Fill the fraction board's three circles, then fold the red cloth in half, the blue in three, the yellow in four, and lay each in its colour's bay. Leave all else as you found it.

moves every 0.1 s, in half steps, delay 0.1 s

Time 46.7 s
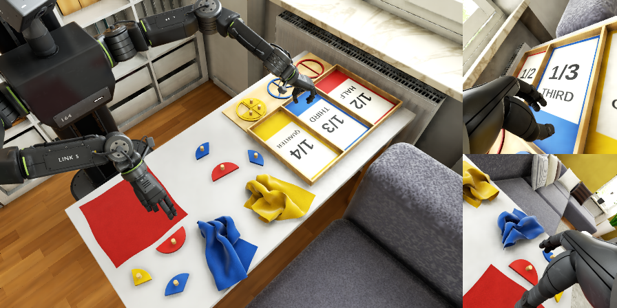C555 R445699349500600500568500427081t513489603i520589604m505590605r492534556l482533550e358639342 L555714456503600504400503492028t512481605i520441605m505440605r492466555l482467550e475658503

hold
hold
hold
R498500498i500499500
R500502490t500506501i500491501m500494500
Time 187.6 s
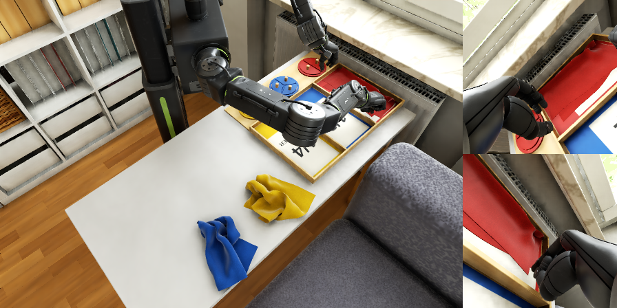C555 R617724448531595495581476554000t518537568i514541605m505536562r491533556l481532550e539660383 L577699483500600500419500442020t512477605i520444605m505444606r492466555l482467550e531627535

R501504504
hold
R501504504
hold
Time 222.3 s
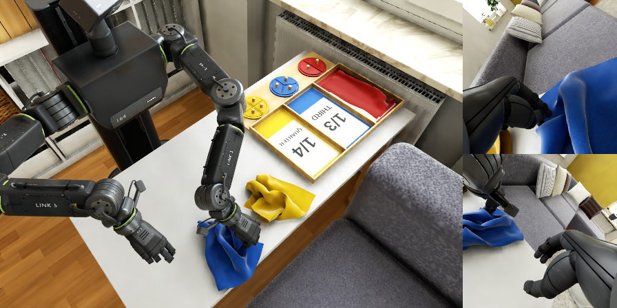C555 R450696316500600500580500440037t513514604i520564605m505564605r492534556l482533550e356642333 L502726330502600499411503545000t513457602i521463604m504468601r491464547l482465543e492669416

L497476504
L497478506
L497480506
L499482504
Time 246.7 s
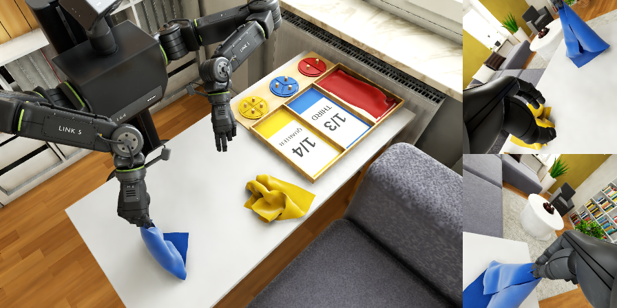C555 R444679326501600491506491401000t508538605i515542605m505538553r491536547l482535542e372606354 L485690393501600491485509599039t512487605i520435605m506435605r492467555l482467550e521647485

R474530477e478536464 L485500493
R479526482
R484518487 L491498496
L494498499
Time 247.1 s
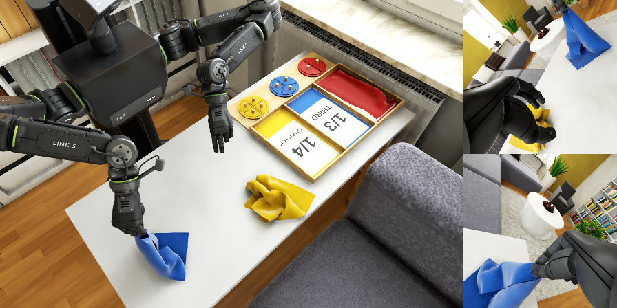C555 R440684323501600492506491401000t508538605i515542605m505538553r491536547l482535542e368611349 L483690392501600491485509599039t512487605i520435605m506435605r492467555l482467550e521646483

hold
hold
hold
hold
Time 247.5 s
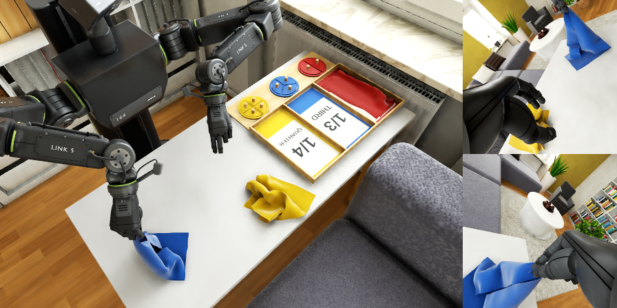C555 R439685322501600491506491401000t508538605i515542605m505538553r491536547l482535542e367612348 L482690392501600491485509599039t512487605i520435605m506435605r492467555l482467550e521646482

hold
Lt500502500i499498501m500502499
Lt501508501i498490502m499514492
Lt501516500i496483500m499524478
Lt500520499i495481498m500524464
Lt500516498i495487497m502514470
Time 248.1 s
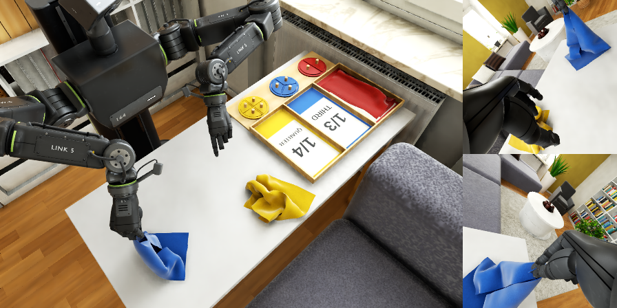C555 R439685322501600491506491401000t508538605i515542605m505538553r491536547l482535542e367612348 L482690392501600491485509599047t513498605i517420606m503456589r492467555l482467550e521646482

Lm501504485
Lm500501494
Lm500500496
Lt500495501i500501500
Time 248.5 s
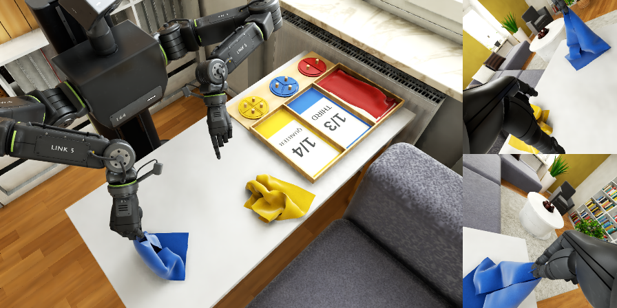C555 R439685322501600491506491401000t508538605i515542605m505538553r491536547l482535542e367612348 L482690392501600491485509599060t513510603i513411604m505464565r492467555l482467550e521646482

L494502497498500500500t500489501i500507501
L488506490494500499500t500485501i500512501
L476514475490498498500t500487500i500515501
L462522461484498497500t500488500i500514500e503508448
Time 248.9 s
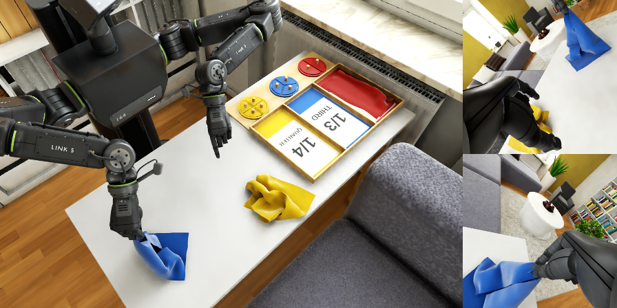C555 R439685322501600491506491401000t508538605i515542605m505538553r491536547l482535542e367612348 L482691391501599490485510598042t513497605i513421605m505464563r492467555l482467550e521646481

L452528449478498496500t500487500i500513500e500512429
L445532443474496495500t500493500i500512500
L441532441472496495500i500505500
L440534438472496495500t500498500i500504500
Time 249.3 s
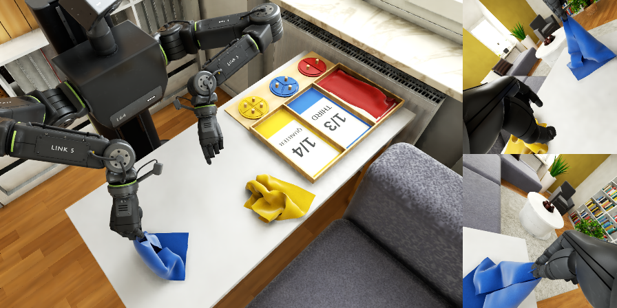C555 R439685322501600491506491401000t508538605i515542605m505538553r491536547l482535542e367613348 L476694384503598482484519597022t513485605i513436605m505464563r492467555l482467550e521647472

L440536437470496495500t500497500
L440536437470496495500t500500499i500501500
L440536437470496495500t500494499i500507499m500500499e478558405
L440536438470496495500t499500500i499500500e470560405
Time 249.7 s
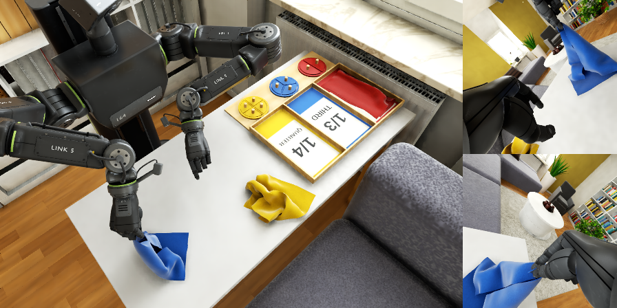C555 R439685322501600491506491401000t508538605i515542605m505538553r491536547l482535542e367613348 L468700374507595468483532593019t513483604i513440605m505464563r492467555l482467550e520654457

R498498502 L442536439472496495500t500494499i500505499e466560409
L446534440474496495500t500500501i500497500m500500501e462558418
L453534443476496496500e462556428
L461532446478496496500e462552438
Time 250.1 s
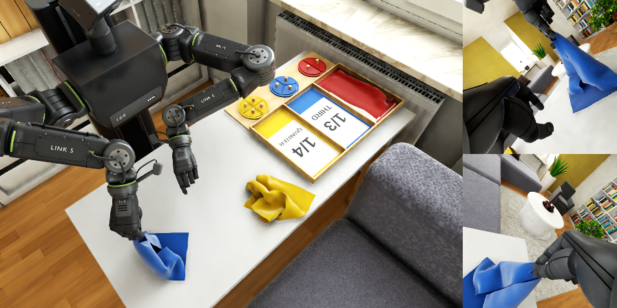C555 R439685322501600491506491401000t508538605i515542605m505538553r491536547l482535542e367612348 L458706363510588454482547586014t513480604i513442605m505464562r492467555l482467550e515663443

L466530449482494497500t500501500e463544445
L470528452484494497500
L472530454484494497500
L474528453485496495500
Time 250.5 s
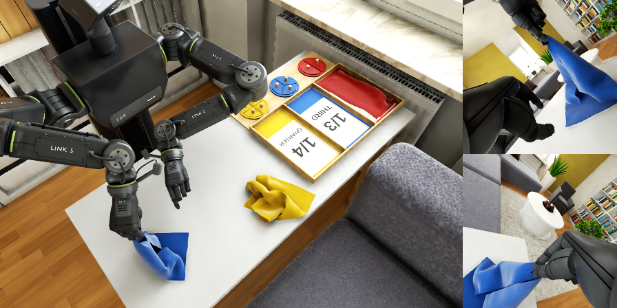C555 R439685322501600491506491401000t508538605i515542605m505538553r491536547l482535542e367612348 L453710354513584447480555581016t513481605i513440605m505464563r492467555l482467550e509670434

L474528453485496495500
L474528453485496495500
L474528455485494495500
L472528454486494498500e456558472
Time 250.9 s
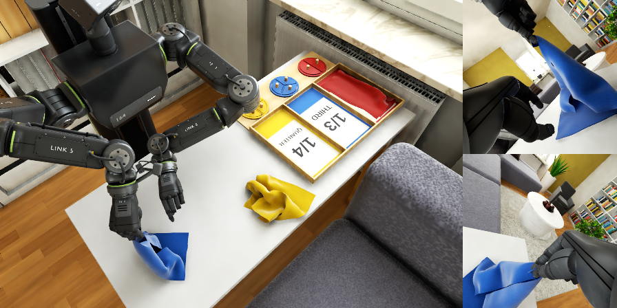C555 R439685322501600491506491401000t508538605i515542605m505538553r491536547l482535542e367612348 L449715347516579441480561576017t512481605i513440605m505464563r492467555l482467550e503676427

L474528455486494498500e457568480
L473526457486496498500e457576488
L480522464488496498500e463568493
L485516473490498498500e472554499
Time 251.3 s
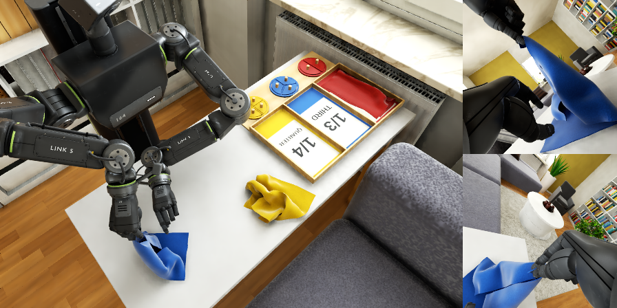C555 R439685322501600491506491401000t508538605i515542605m505538553r491536547l482535542e367612348 L445719339519574436479567571017t512481605i513440605m505464563r492467555l482467550e496685423

L491510484e480536500
hold
hold
hold
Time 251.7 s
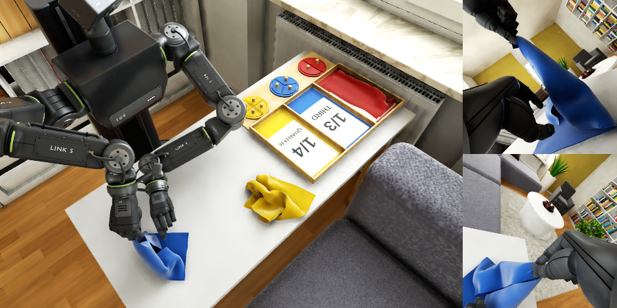C555 R439685322501600491506491401000t508538605i515542605m505538553r491536547l482535542e367612348 L444721336520572434479569569017t512481605i513440605m505464563r492467555l482467550e492692423

hold
L500498500
L501498496e495514503
L502500490e493520505
L502502486e491524505
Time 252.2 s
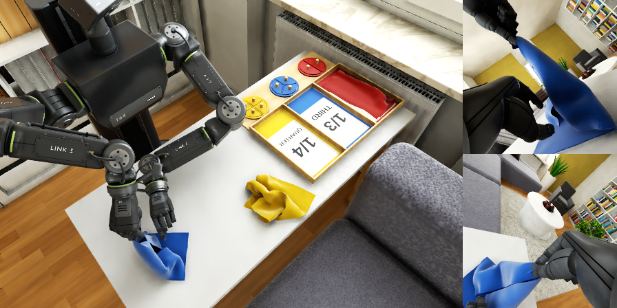C555 R439685322501600491506491401000t508538605i515542605m505538553r491536547l482535542e367612348 L444721336520572434479569569017t512481605i513440605m505464563r492467555l482467550e492693423

L505502485e489524504
L503500482498498498500e487522502
L503500482e486522501
L503500482e486520501
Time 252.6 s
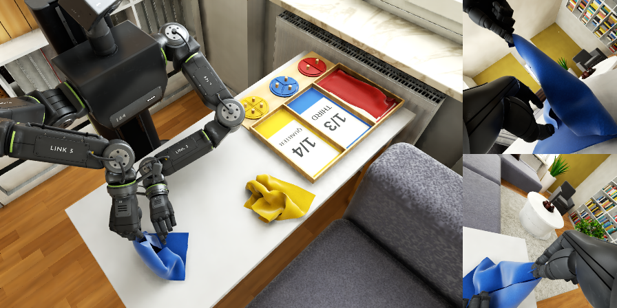C555 R439685322501600491506491401000t508538605i515542605m505538553r491536547l482535542e367613348 L444721333520572434479569569017t512481605i513440605m505464563r492467555l482467550e491696424

L503502482
L501502482
L499502482
L495502483
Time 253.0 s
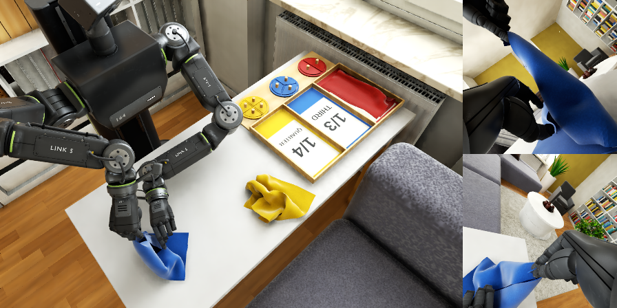C555 R439685322501600491506491401000t508538605i515542605m505538553r491536547l482535542e367612348 L445722330521572434479570569017t512481605i513440605m505464563r492467555l482467550e489699424

L491502484
L493502484e483512495
L497502485e484518499
L501500484e486520501
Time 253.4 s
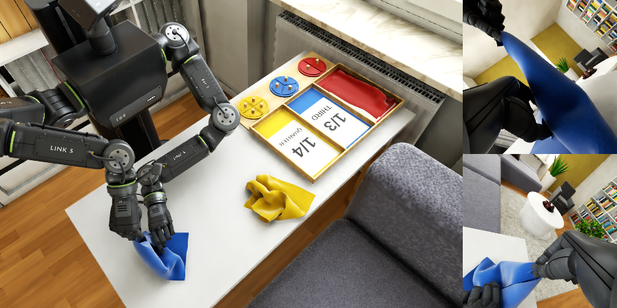C555 R439685322501600491506491401000t508538605i515542605m505538553r491536547l482535542e367612348 L444722327521572434479570569017t512481605i513440605m505464563r492467555l482467550e486699422

L505500485e487518504
L509498485e489518504
L510498490e491518506
L510498492e493516507
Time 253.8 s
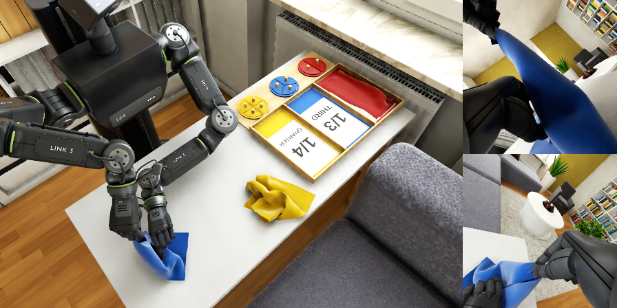C555 R439685322501600491506491401000t508538605i515542605m505538553r491536547l482535542e367612348 L444722324521572434479570569017t512481605i513440605m505464563r492467555l482467550e484702423

hold
hold
hold
hold
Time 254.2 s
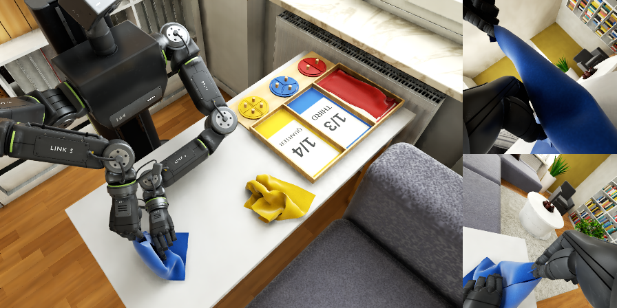C555 R439685322501600491506491401000t508538605i515542605m505538553r491536547l482535542e367612348 L445722323521572434479570569017t512481605i513440605m505464563r492467555l482467550e483704424

hold
Lt500496500i500502501
Lt500494500i500503501
Li500504500
Lt500495500i500507500
Lt500496500
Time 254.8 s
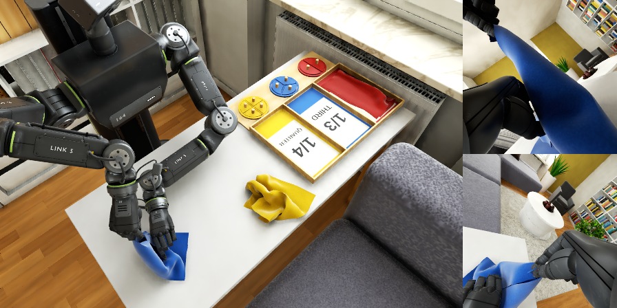C555 R439685322501600491506491401000t508538605i515542605m505538553r491536547l482535542e367612348 L445722323521572434479570568010t513476605i513443606m505464563r492467555l482467550e483704424

Lt500496500i500506500
Lt500495500i501507500
Lt500495500i501507500
Lt500495500i501507500
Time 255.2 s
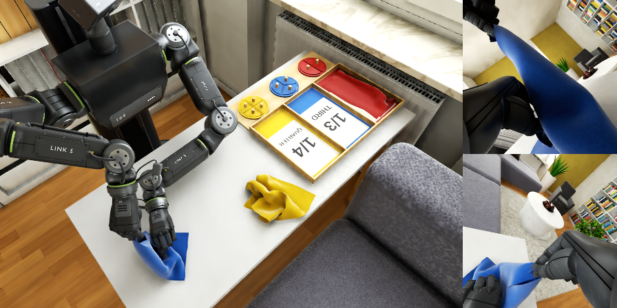C555 R439685322501600491506491401000t508538605i515542605m505538553r491536547l482535542e367612348 L445722323521572434479570568000t513471605i513451606m505464563r492467555l482467550e483704424

Lt500495500i501507499
Lt500495500i501507498
Lt500493499
Li500503499
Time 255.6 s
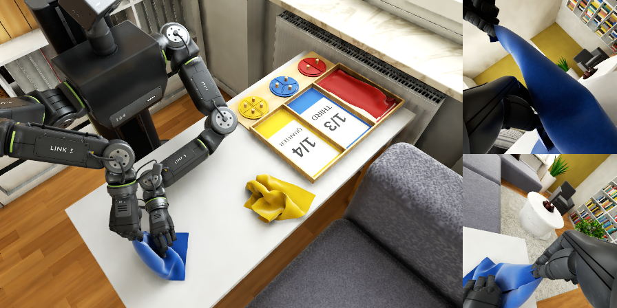C555 R439685322501600491506491401000t508538605i515542605m505538553r491536547l482535542e367612348 L445722323521572434479570568000t512468606i514456606m505464563r492467555l482467550e483704424

Lt501489496i501510496m500500499
Lt502482493i503517493m500500497r500500498l501500498
Lt503478491i504522490
Lm500500497r500500497
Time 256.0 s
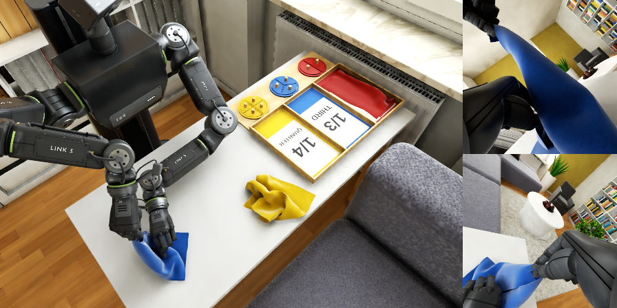C555 R439685322501600491506491401000t508538605i515542605m505538553r491536547l482535542e367612348 L445722323521572434479570568000t511467605i514456606m505464561r492467554l482467549e483704424

L502500502m500500497l501500498
L504500503r500500498
L505500505m500500497r500500498l500500498
Lr500500498l500500498
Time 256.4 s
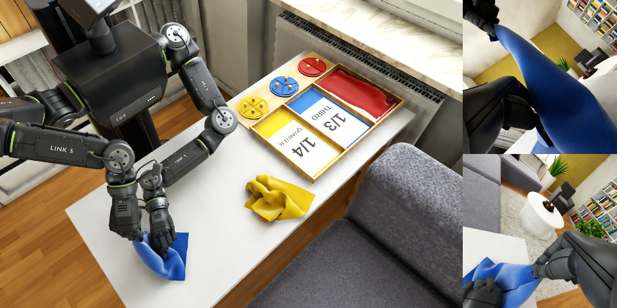C555 R439685322501600491506491401000t508538605i515542605m505538553r491536547l482535542e367612348 L445723323521572434479570568000t511466605i514456606m505464558r492467552l483467547e483704424

L503498505m500500497r500500498
L504498503r500499498l500499498
L504500503m500499498
Lr500499499
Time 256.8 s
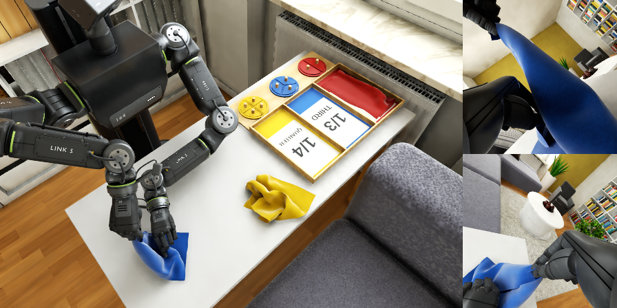C555 R439685322501600491506491401000t508538605i515542605m505538553r491536547l482535542e367612348 L446723323521572434479570568000t511466605i514456606m506464554r492466549l482466544e484704424

Lm500499499r500499499l500499499
Lm500499499
hold
Lr499499499
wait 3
L503494505
L505490507
L510484512502500502500
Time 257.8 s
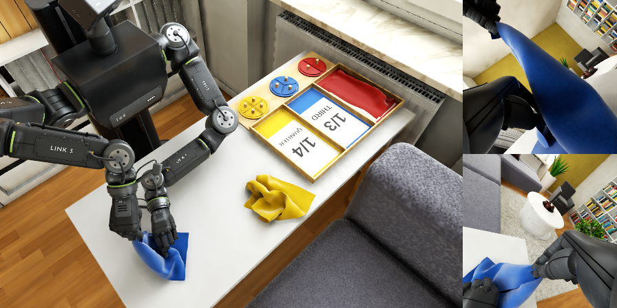C555 R439685322501600491506491401000t508538605i515542605m505538553r491536547l482535542e367612348 L446723323521572434479570568000t511466605i514456606m505462553r491464547l482465543e484704424

L514480515504502503500
L517476517506502503500
L519472520506500503500
L521470520506500503500
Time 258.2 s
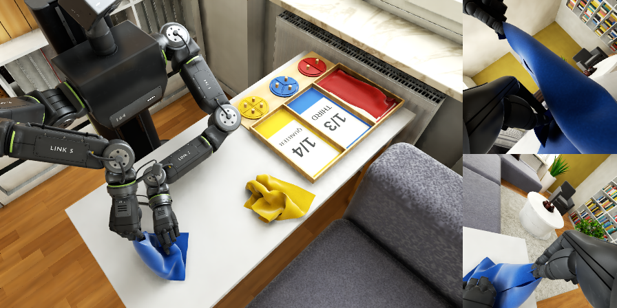C555 R439685322501600491506491401000t508538605i515542605m505538553r491536547l482535542e367612348 L448720325520573435478568570000t511466605i514456606m505462553r491464547l482465543e487703426

L520472522508500501500
L520472522508500501500
L522472522508498501500
L522472522508498503500
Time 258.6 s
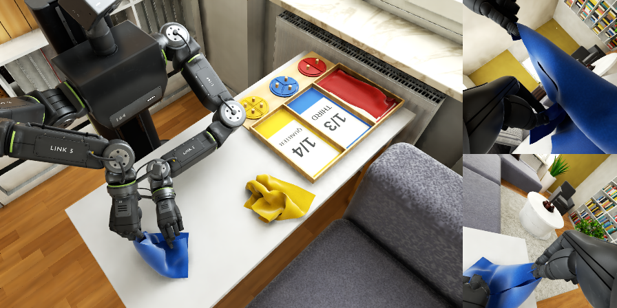C555 R439685322501600491506491401000t508538605i515542605m505538553r491536547l482535542e367612348 L451716328519576437478566572000t511466605i514456606m505462553r491464547l482465543e491701427

L523472520509498504500
L523472520509498504500e525476507
L521472520509498504500
L520472522508498501500
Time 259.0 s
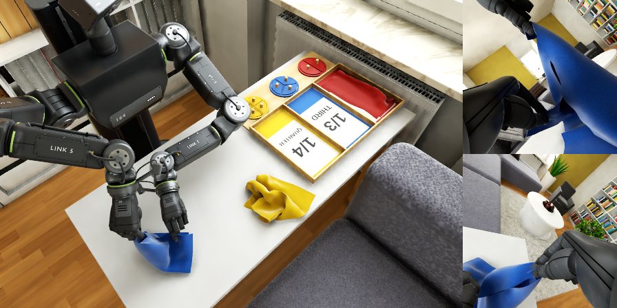C555 R439685322501600491506491401000t508538605i515542605m505538553r491536547l482535542e367612348 L455713331518579441476562575000t511465605i514456606m505462553r491464547l482465543e494699429

L520472522508498501500
L522472522508498501500
L522472522509498504500
L522474522509498504500
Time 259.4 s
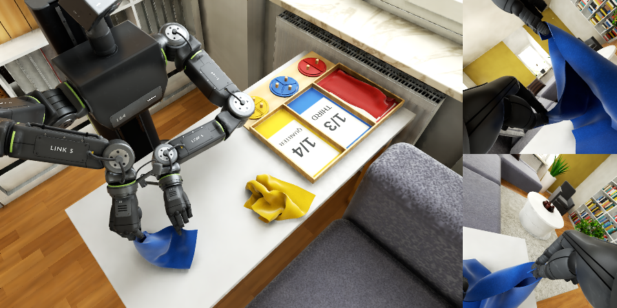C555 R439685322501600491506491401000t508538605i515542605m505538553r491536547l482535542e367613348 L458709334518581445474558577000t510465605i514456606m505462553r491464547l482465543e498695430

L521474520508498503500
L517478517506498501500
L512484512506498501500
hold
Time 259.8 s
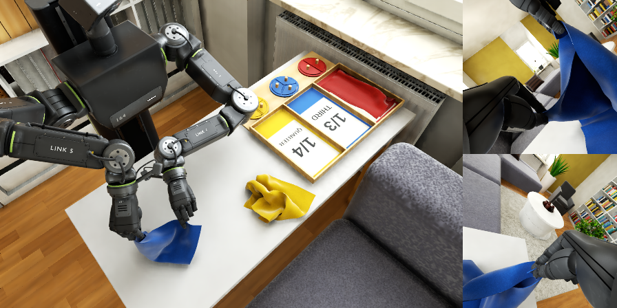C555 R439685322501600491506491401000t508538605i515542605m505538553r491536547l482535542e367613348 L461705337517584449473554579000t510465605i514457606m505462553r491464547l482465543e500693432

L503494505
L502496502500500500500
hold
hold
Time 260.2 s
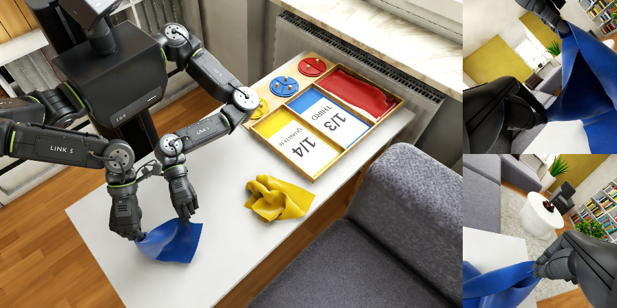C555 R439685322501600491506491401000t508538605i515542605m505538553r491536547l482535542e367613348 L462704338517585450472553580000t509464604i515458605m505462553r491464547l482465543e501692432

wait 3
R500496502500498500500 L503494505
R502492502498494500500 L505488509502500502500
R503486505498486500500 L512478514503500505500
R505482505498478500500e479512490 L517468517505498507500e517476509
R507478505496474499500e470522485 L520460522506498509500
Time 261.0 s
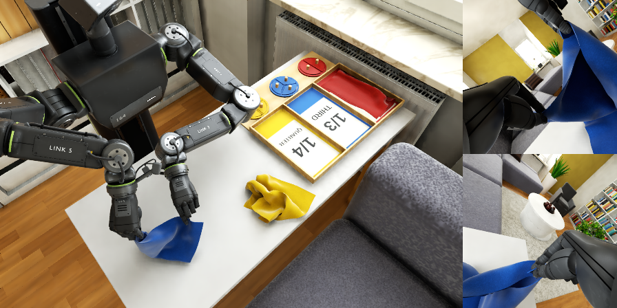C555 R439684322501600491509491401000t508538605i515542605m505538553r491536547l482535542e366613348 L463703338517585450472552580000t509464604i515458605m505462553r491464547l482465543e502692432

R507474505496470499500e467524482 L522454522508498510500
R507474505496468499500e465530482 L524454525508498510500e526456513
R509472506496468499500e463532479 L526450525508498510500e530440514
R507472505496468499500e465532482 L526452525508498510500e534430516
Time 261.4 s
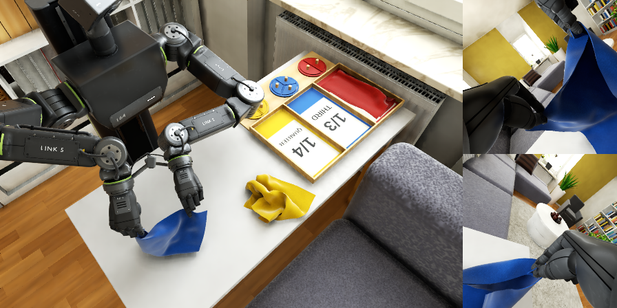C555 R440681322503599490523489403000t508538605i515542605m505538553r491536547l482535542e361616346 L466697341513588454468548582000t509464604i515458605m505462553r491464547l482465543e505687434

R507472505496468499500e467534482 L526450525508498510500e531424518
R507472505496468499500e469536482 L524452525508500510500e529422521
R509472506496468499500 L526450525508498510500e526424523
R509472506496468497500 L526450525508498510500e526422527
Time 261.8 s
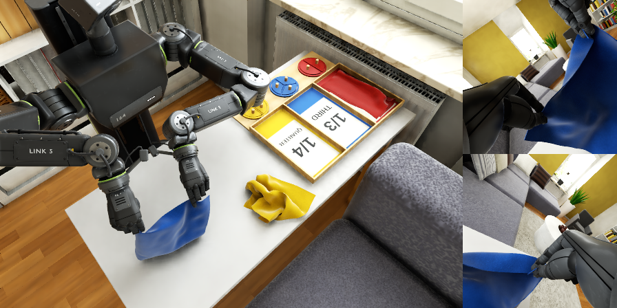C555 R441678323504599489537488408000t508538604i515542605m505538553r491536547l482535542e355620344 L469691345509590457466543583000t509464604i515458605m505462553r491464547l482465543e510676437

R511472508496468497500e477524490 L526450525508496512500e520422526
R513470508496470497500e482528487 L526450525508496512500e517424527
R514470511496470497500 L524448523506494511500e513422529
R517470509496472497500 L524450523506494511500e511426530
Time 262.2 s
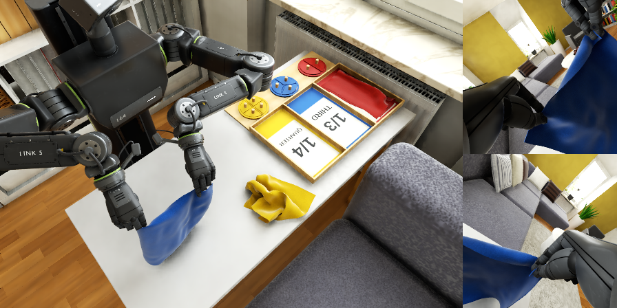C555 R443673323507599488554486417000t507538604i515541605m505538553r491536547l482535542e351624342 L473682349504592462462537585000t509463604i515458605m505462553r491464547l482465543e514664441

R516470511498472498500 L524450523506492511500e507428530
R516468511499472496500 L524448523504492511500e505430531
R518470511499470496500 L524450523504492511500e502432533
R516470511497470495500 L524450523504492511500e500436533
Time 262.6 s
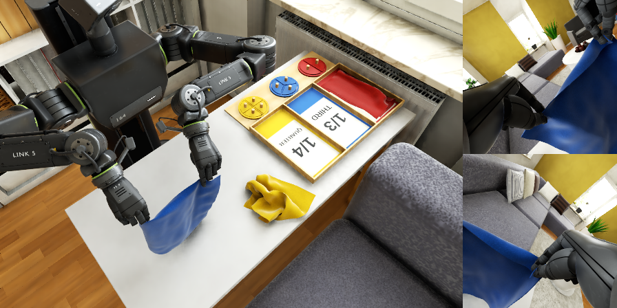C555 R446669325510599488565484426000t507538604i515541605m505538553r491536547l482535542e350626341 L477675352500594465457532584000t509463604i515458605m505462553r491464547l482465543e515653445

R516470511496470497500 L524450523506492511500e500440535
R516470511496470497500 L524448523506492511500e498448532
R516470511496472497500 L524448523506492511500e499460528
R517470509497472495500 L524450523504494511500e497460528
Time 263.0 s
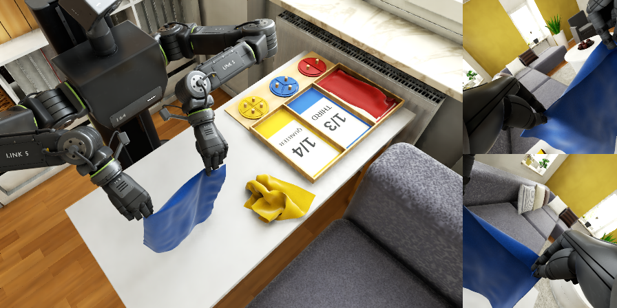C555 R449664326514598488576482438000t507538604i515541605m505538553r491536547l482535542e349627341 L481668355496594467452527583000t509463604i515458605m505462553r491464547l482465543e515644450

R517472509497474495500 L523454520504494511500e497460530
R513476508498478498500 L519462518e496466524
R509482506498484498500 L514472515503496507500t506482492
hold
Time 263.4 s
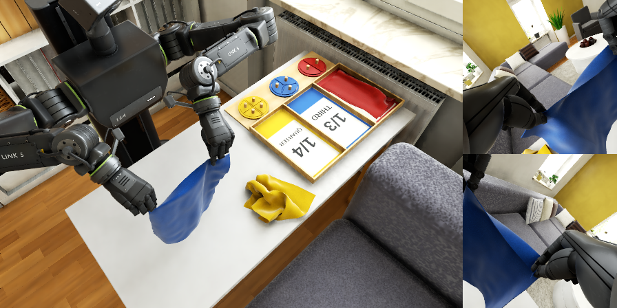C555 R451661327517598489583480448000t507538604i515540605m505538553r491536547l482535542e349627341 L484662357492595469448523582000t509463604i515457605m505462553r491464547l482465543e515638455

hold
L503496505
hold
hold
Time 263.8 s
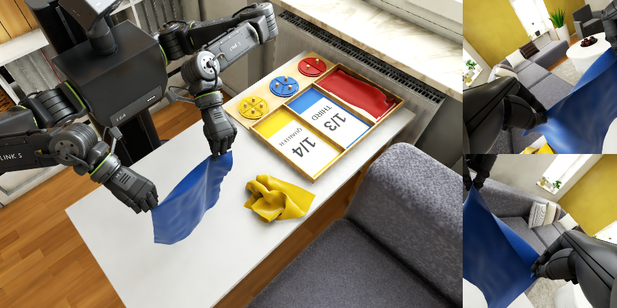C555 R452659328518598490586479453000t506539604i515539604m505538552r491536547l482535542e349628341 L485659358491595470446521582000t509463604i515458605m505462553r491464547l482465543e514636456

hold
hold
hold
hold
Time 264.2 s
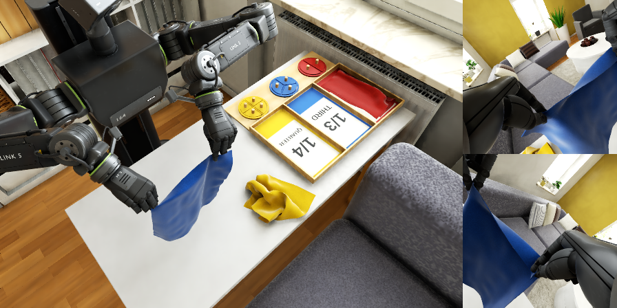C555 R452659328518598490586479453000t506539604i515539604m505538552r491536547l482535542e349628341 L485659359491595470446521582000t509463604i515457605m505462553r491464547l482465543e514636456

hold
hold
hold
hold
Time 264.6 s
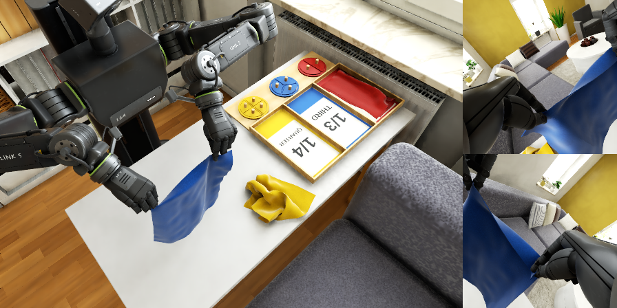C555 R452659328518598490586479453000t506539604i515539604m505538552r491536547l482535542e349628341 L485659359491595470446521582000t509463604i515457605m505462553r491464547l482465543e514636456

hold
hold
hold
hold
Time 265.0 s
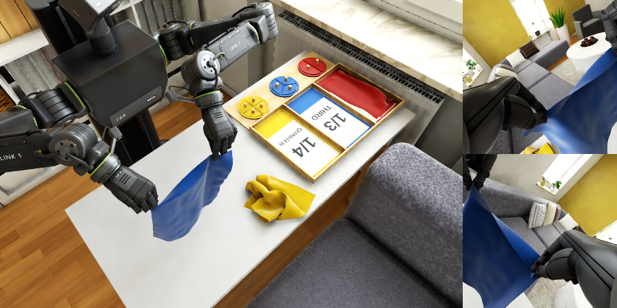C555 R452659328518598490586479453000t506539604i515539604m505538552r491536547l482535542e349628341 L485659359491595470446521582000t509463604i515457605m505462553r491464547l482465543e514636456

hold
hold
hold
hold
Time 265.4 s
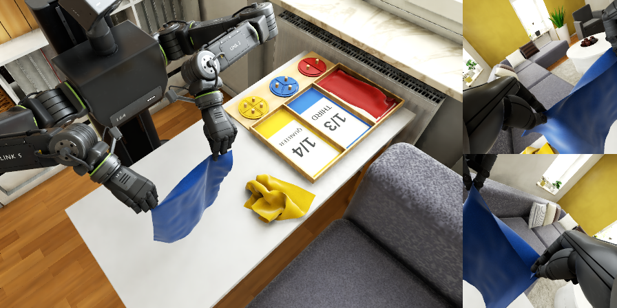C555 R452659328518598490586479453000t506539604i515539604m505538552r491536547l482535542e349628341 L485659359491595470446521582000t509463604i515457605m505462553r491464547l482465543e514636456

hold
hold
hold
hold
